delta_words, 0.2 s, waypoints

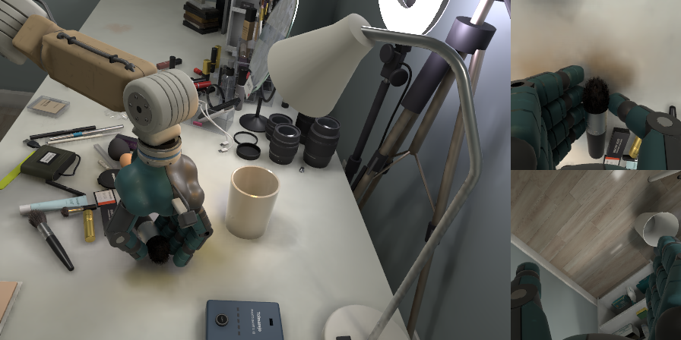R -423 355 -216, 0 100 0, 65 0 76, 156, tips 0 -96 181, 43 93 184, 14 93 184, -14 93 184, -43 93 184. L -72 543 488, 1 100 -1, -85 0 -53, 29, tips 0 29 179, 43 -26 183, 14 -26 183, -14 -26 183, -43 -26 183. Camera 581, 11 60 80, 98 -18 0

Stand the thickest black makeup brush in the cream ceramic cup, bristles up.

R left 1 tipaway 0 L right 9 up 40 away 3 ccw 2 tipright 3 close 15t500490498i500505499m500505499r500505499l500505499
